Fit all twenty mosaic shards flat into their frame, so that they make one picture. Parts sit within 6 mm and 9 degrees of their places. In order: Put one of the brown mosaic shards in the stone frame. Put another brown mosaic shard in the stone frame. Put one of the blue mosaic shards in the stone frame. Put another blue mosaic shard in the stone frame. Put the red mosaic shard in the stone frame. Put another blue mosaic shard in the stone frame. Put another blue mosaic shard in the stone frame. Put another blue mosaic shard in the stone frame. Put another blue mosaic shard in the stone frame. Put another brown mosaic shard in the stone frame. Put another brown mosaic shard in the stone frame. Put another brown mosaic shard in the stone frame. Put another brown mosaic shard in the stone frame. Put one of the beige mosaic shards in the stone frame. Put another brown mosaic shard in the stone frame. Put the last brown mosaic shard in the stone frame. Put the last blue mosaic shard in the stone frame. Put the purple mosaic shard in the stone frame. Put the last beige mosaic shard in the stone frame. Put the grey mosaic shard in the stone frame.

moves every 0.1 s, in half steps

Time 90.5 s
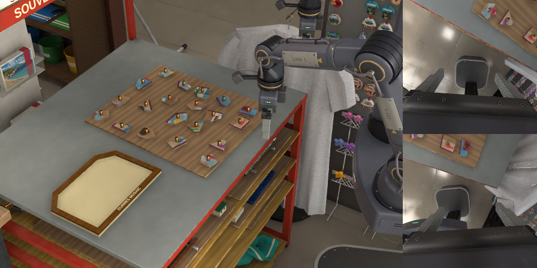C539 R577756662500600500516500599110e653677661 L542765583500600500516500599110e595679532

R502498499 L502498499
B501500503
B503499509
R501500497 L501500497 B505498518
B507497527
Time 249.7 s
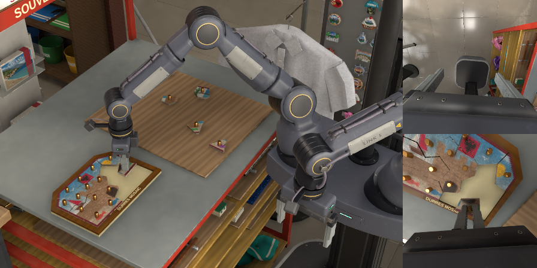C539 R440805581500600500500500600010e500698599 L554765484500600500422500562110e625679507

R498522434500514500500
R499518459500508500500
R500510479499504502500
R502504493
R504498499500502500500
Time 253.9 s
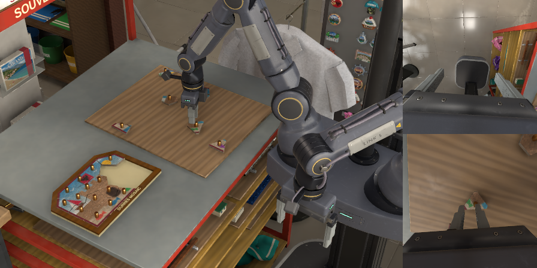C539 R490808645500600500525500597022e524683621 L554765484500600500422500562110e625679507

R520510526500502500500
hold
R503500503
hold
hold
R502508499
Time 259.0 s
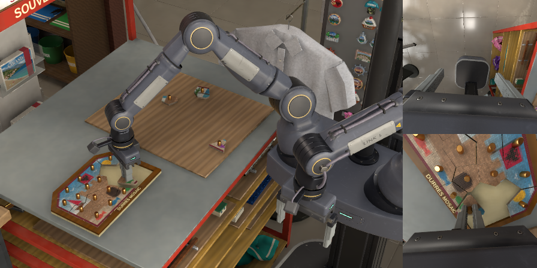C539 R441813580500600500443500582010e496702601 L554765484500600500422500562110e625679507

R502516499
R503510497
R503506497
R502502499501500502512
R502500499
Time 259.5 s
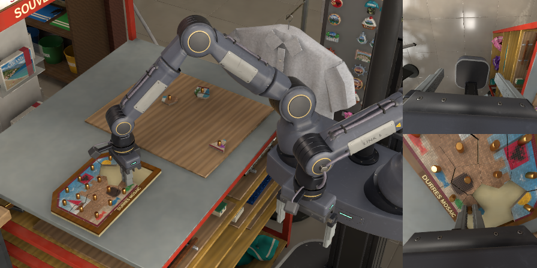C539 R441817580500600501443499582010e495704600 L554765484500600500422500562110e625679507

hold
hold
hold
hold
R502480501
R504462505
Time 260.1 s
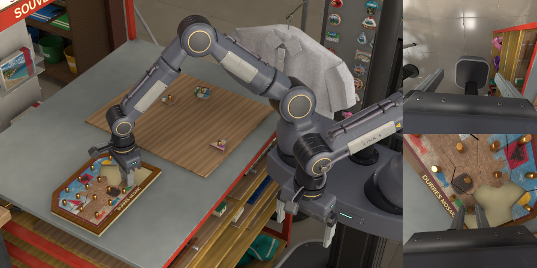C539 R441815580500600501443499582022e495703600 L554765484500600500422500562110e625679507

R511450526
R517448553
R523462581
R527482594
R527492603
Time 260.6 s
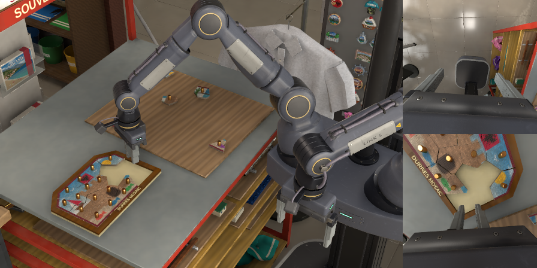C539 R445805596500600500444499583022e504695609 L554765484500600500422500562110e625679507

R526496601
R529498602
R529498602
R529498602
R529498602
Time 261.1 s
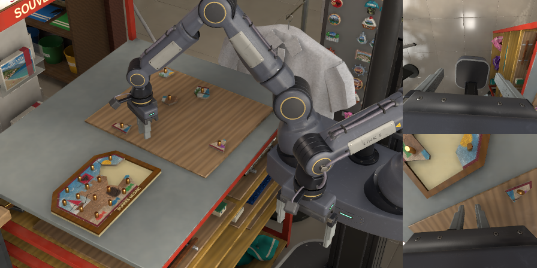C539 R452805624500600500443500582022e509692619 L554765484500600500422500562110e625679507

R528498600
R528498600
R528496600
R527496604
R528498600500498500500
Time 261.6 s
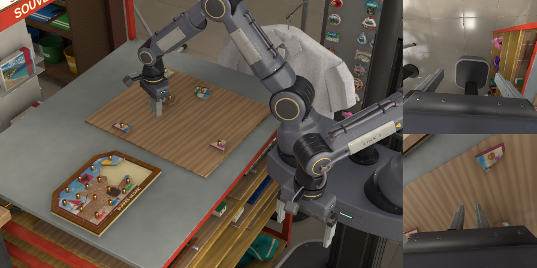C539 R459805652500600500443500582022e512693627 L554765484500600500422500562110e625679507

R528500600
R528504598
R527508596
R525514589
R520516569
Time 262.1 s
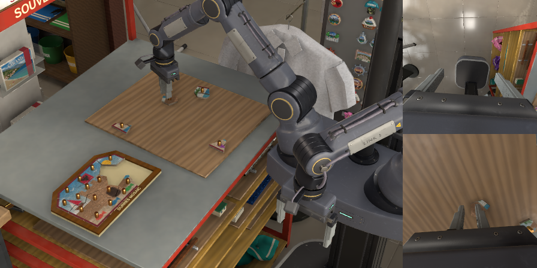C539 R466807678500600500443500582022e511699638 L554765484500600500422500562110e625679507

R513512544
R509508524
R505504509
R503500503
hold
hold
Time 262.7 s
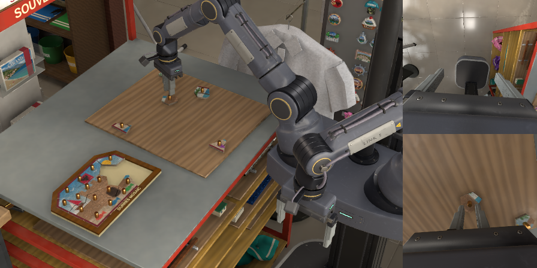C539 R468809685500600500443500582022e511702641 L554765484500600500422500562110e625679507

R502508499
R502520499
R502524499
R502524499
R502520499
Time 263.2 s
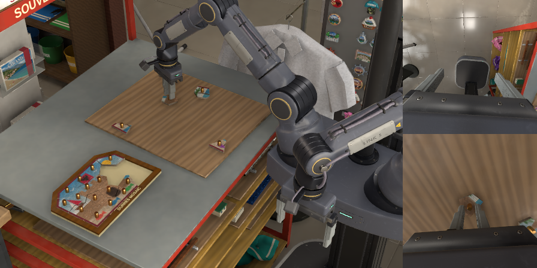C539 R468815685500600500443500582022e509704642 L554765484500600500422500562110e625679507

R502512499
R502504499
hold
hold
R502498501500500500477
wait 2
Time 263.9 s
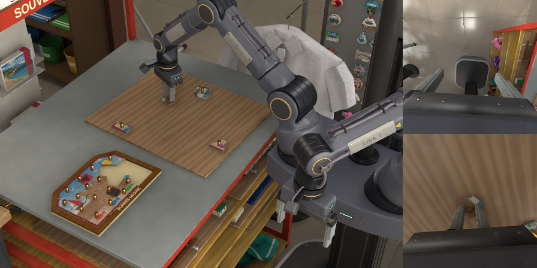C539 R468817685500600500443500582022e509706643 L554765484500600500422500562110e625679507

hold
hold
hold
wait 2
R502482499
R501462496500502500500
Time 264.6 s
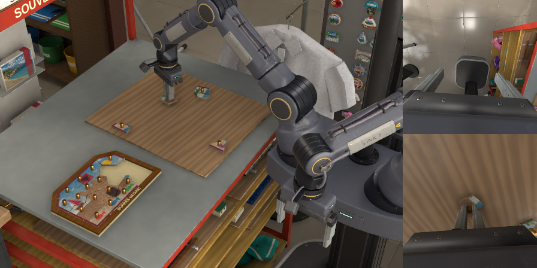C539 R468814685500600500443500582010e509705643 L554765484500600500422500562110e625679507

R497444482500510500500
R490440465500518500500
R483454449500526500500
R480476437500534500500
R477490432500536500500e501484473
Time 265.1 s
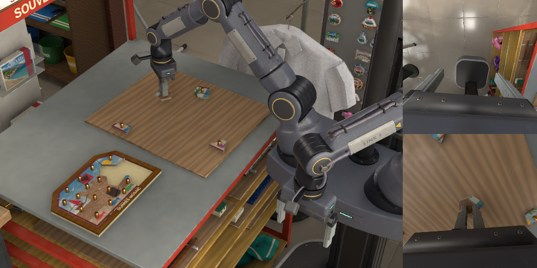C539 R463803673500600501463499593010e511697634 L554765484500600500422500562110e625679507

R477496432498536501500
R477496434498536501500
R479498433500536500500
R479498433500536500500
R477498432498538501500
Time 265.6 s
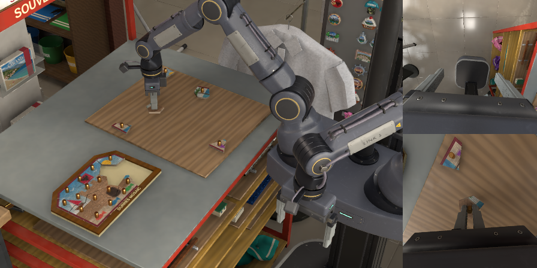C539 R457803654500600500497500600010e510694627 L554765484500600500422500562110e625679507

R479498433498538501500
R478498431500536500500
R477498434500536500500
R477498434500536500500
R479498433501536502500
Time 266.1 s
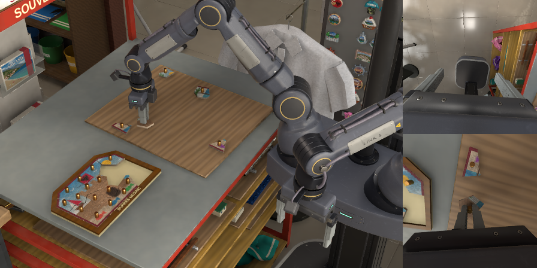C539 R450803635500600500531500595010e507694619 L554765484500600500422500562110e625679507

R479498433501536502500
R479498433498538501500
R477498434498538501500
R477498434500536500500
R479498433500536500500
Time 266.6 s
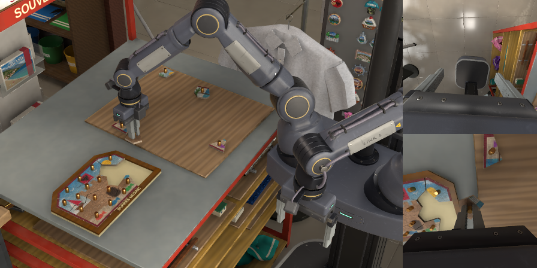C539 R443804617500600500562500578010e504695610 L554765484500600500422500562110e625679507

R480498435500536500500
R479498433498536501500
R477500434499536502500
R477504432500536500500
R477506434500536500500
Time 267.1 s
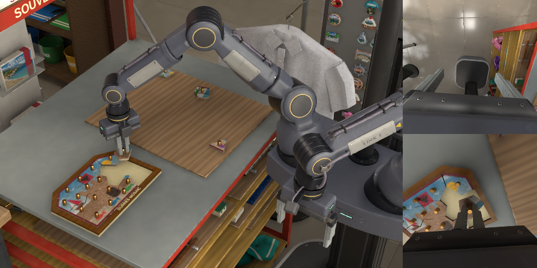C539 R436804598500600500585499553010e500698600 L554765484500600500422500562110e625679507

R480510435501536502500
R482516443501532502500
R484520452498526501500
R491516467498518501500
R498508484500510500500
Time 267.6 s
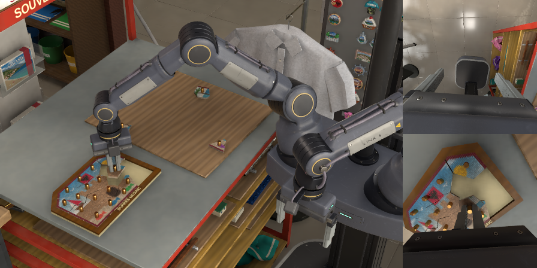C539 R432809585500600500595500530010e496704590 L554765484500600500422500562110e625679507

R500502494
hold
hold
R502498501
R502500501
R502508501
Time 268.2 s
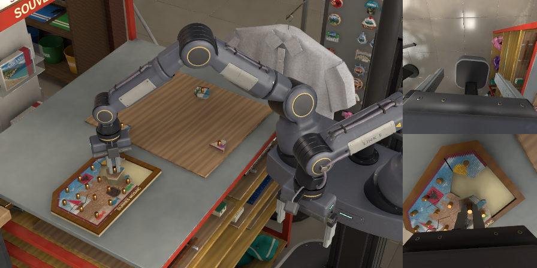C539 R431810585500600500596500530010e495705589 L554765484500600500422500562110e625679507

R502518501500502500500
R504522501
R504522499
R503516497
R503508497
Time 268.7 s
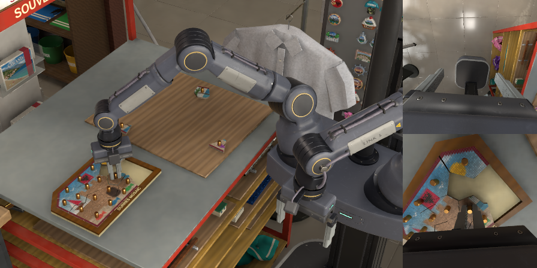C539 R432816585500600500596499529010e493708589 L554765484500600500422500562110e625679507

R501504498
R502504499501500502513
hold
R504498501500500500500
hold
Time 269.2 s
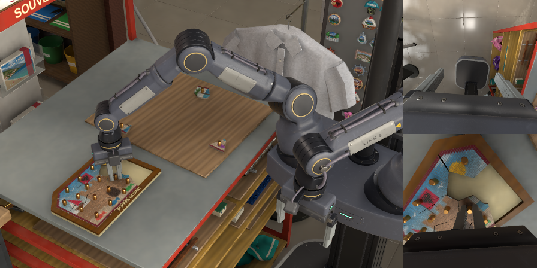C539 R432817584500600500596500529013e493708588 L554765484500600500422500562110e625679507

hold
R502498499
hold
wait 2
R502480501
R504462505
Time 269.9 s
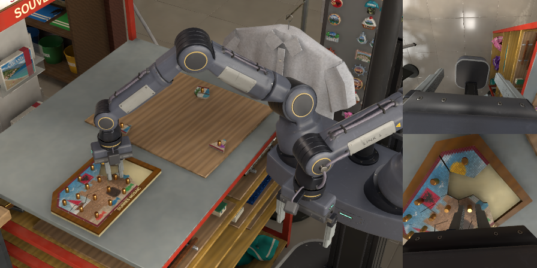C539 R432814585500600500596500529023e493707588 L554765484500600500422500562110e625679507

R508448529500504500500
R514448558500508500500
R520462584502512501500
R523482595502514501500
R524494606502516499500
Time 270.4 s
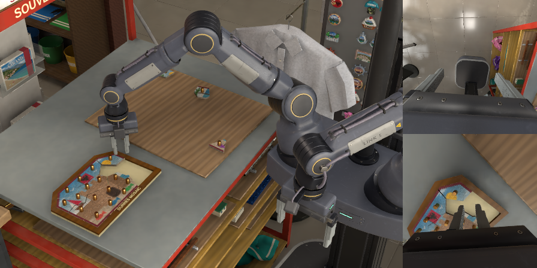C539 R436805604500600501598500519023e499700596 L554765484500600500422500562110e625679507

R524498606502516499500
R525498603502516501500
R525496603502514501500
R526496605502514499500
R526498605502516499500
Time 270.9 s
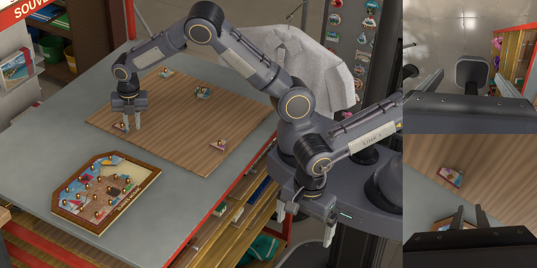C539 R442805633500600503600500504023e500698607 L554765484500600500422500562110e625679507

R526498605504516501500
R525498603504514501500
R525498603502514499500
R523498604502516499500
R523498604502516501500
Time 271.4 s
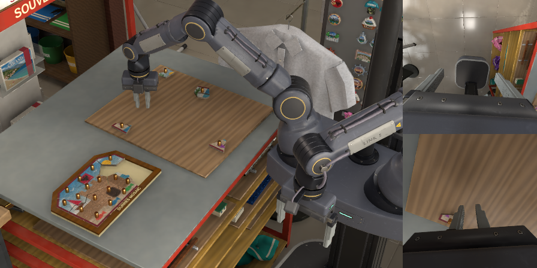C539 R448805662501600506599500490023e499702617 L554765484500600500422500562110e625679507

R526496605502516501500
R526496605502514499500
R525498603504514499500
R526498605504516501500
R525498603502516501500
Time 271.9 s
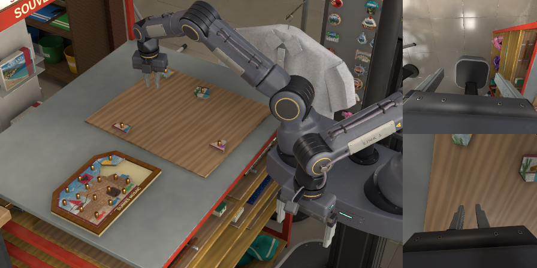C539 R454805691502600508597500475023e497710630 L554765484500600500422500562110e625679507

R526498605502514499500
R525500603502514499500
R525504603502516499500
R524508601504516499500
R521512590504512499500
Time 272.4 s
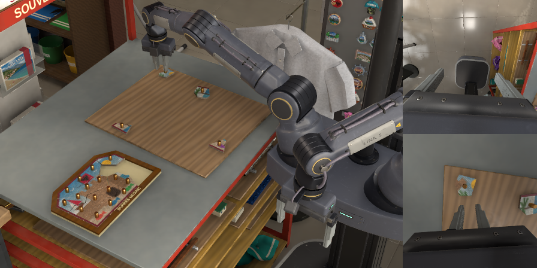C539 R460806719505599509592499462023e498726647 L554765484500600500422500562110e625679507

R516514572502510501500
R513512546
R508508523501504502500
R505502509
hold
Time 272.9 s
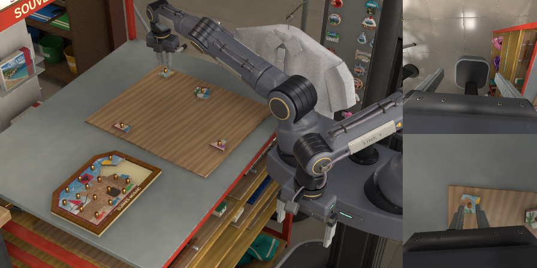C539 R463809728504599509590500457023e501737657 L554765484500600500422500562110e625679507

R500498500
hold
hold
R504508499
R504520499
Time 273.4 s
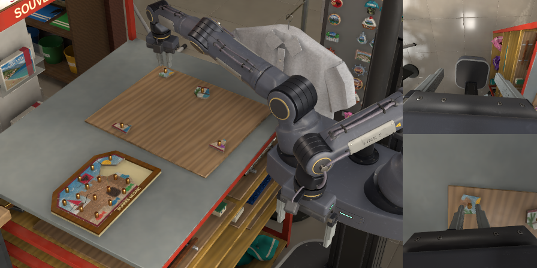C539 R463811728504599509590500457023e501738657 L554765484500600500422500562110e625679507

R502526499
R502524499
R502520499
R502512499
R502506499
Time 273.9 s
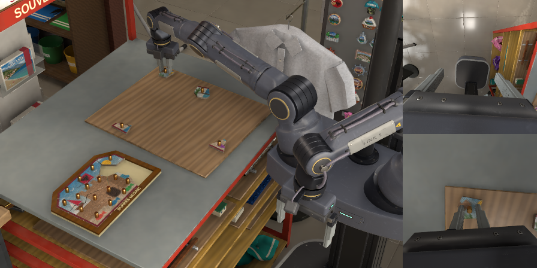C539 R462816728504599509590500457023e501741658 L554765484500600500422500562110e625679507

hold
hold
R502498499500500500477
hold
hold
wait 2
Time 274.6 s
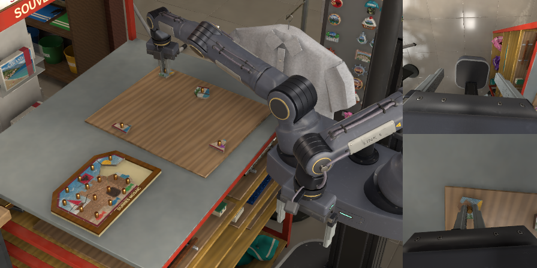C539 R462817728504599509590500457011e501741658 L554765484500600500422500562110e625679507

hold
hold
hold
R502478499
R501458496500498500500
R498442478500490500500
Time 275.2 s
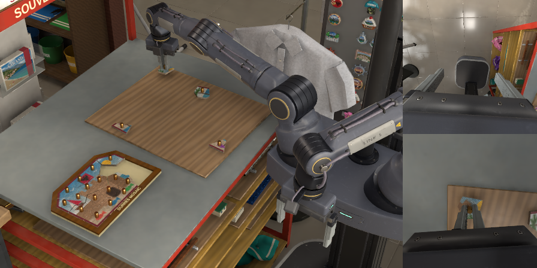C539 R462811727504599509591500459010e501738657 L554765484500600500422500562110e625679507

R492440458500480500500
R485454440500470500500
R482478428500464500500
R480492422500462500500
R480496422499462498500
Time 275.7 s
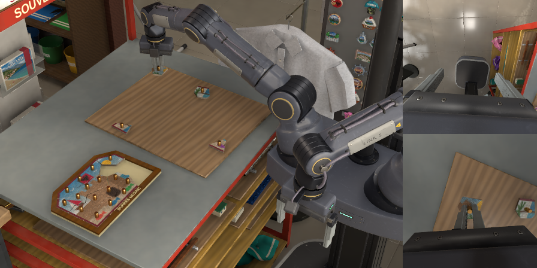C539 R457803709501599511599500489010e498719643 L554765484500600500422500562110e625679507

R480498421500462500500
R480498422500462500500
R481498424500464500500
R478498423500462500500
R478498423500462500500
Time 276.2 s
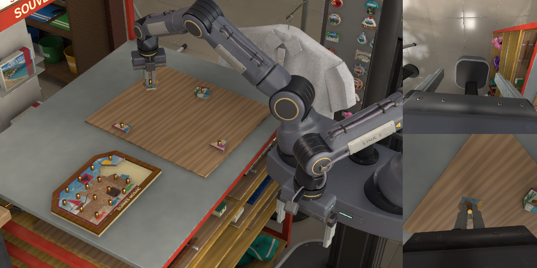C539 R451803688497599511597500525010e499708632 L554765484500600500422500562110e625679507

R480498421499462498500
R480498422498462499500
R480496422498462501500
R483498424500464500500
R480498422500462500500
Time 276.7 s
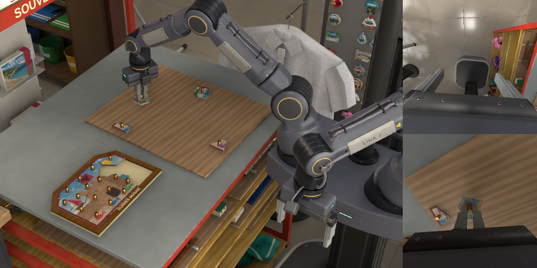C539 R445803666494599509581500558010e501701624 L554765484500600500422500562110e625679507

R480498422500462500500
R481498424500462500500
R480498421500462500500
R480498422498462501500
R480498422498462501500
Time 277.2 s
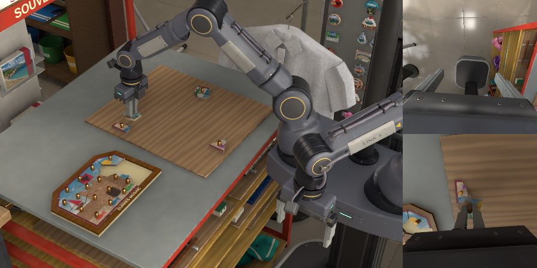C539 R439803645492599506555500583010e502698618 L554765484500600500422500562110e625679507

R480498422500462500500
R480496421500462500500
R480496421500462500500
R480498422501462502500
R483500424501462502500
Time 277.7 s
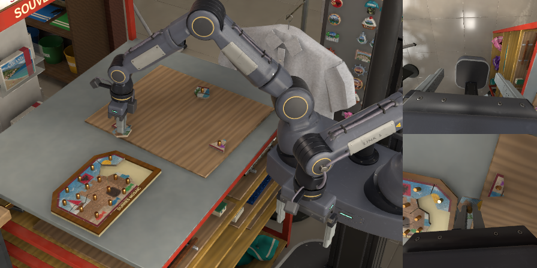C539 R432803623490599503522499598010e501698612 L554765484500600500422500562110e625679507

R482500422498462501500
R480502421498462501500
R480506422500462500500e484516486
R483510424500464500500e481520485
R485516432500468500500e479522483
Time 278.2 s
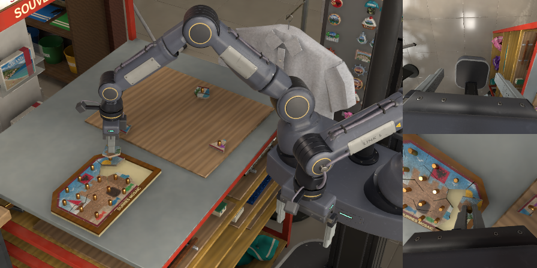C539 R427806602490599499486500599010e498701608 L554765484500600500422500562110e625679507

R486520444500472500500
R492516463500480500500
R496510480499490502500
R502504491499496502500
hold
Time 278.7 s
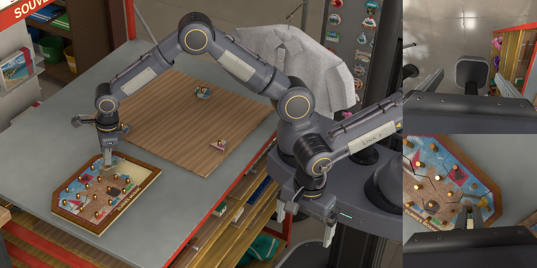C539 R425809595490599497474500596010e494705605 L554765484500600500422500562110e625679507

hold
hold
R502508501500502500500
R501518502
R500522500500502500500
R502522499
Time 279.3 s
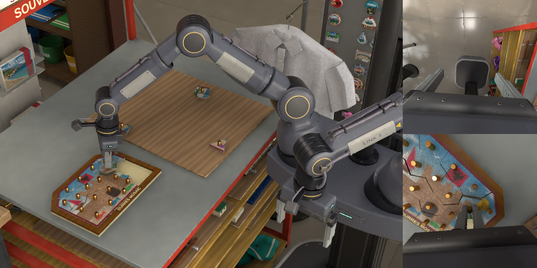C539 R425813595490599497475500597010e493707605 L554765484500600500422500562110e625679507

R502516499
R500508500
R500504500
R502504501500500500513
hold
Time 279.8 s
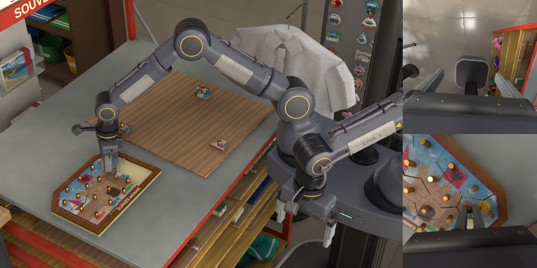C539 R424817595490599497475500597010e491709605 L554765484500600500422500562110e625679507

hold
R502498499
hold
hold
hold
R502478501
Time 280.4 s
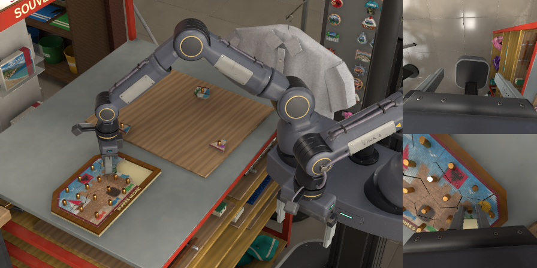C539 R424816595490599497475500597023e491709605 L554765484500600500422500562110e625679507

R507458502500502500500
R525450507500512500500
R546452514500524500500
R560466520501534498500
R569482522501538496500
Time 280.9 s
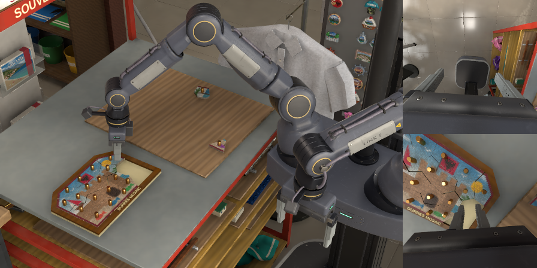C539 R434805598491600500495500600023e500698605 L555765484500600500422500562110e625679507

R566494521499538498500
R569496522499540498500
R569496522499538498500
R569498522499538498500
R569498522499538496500
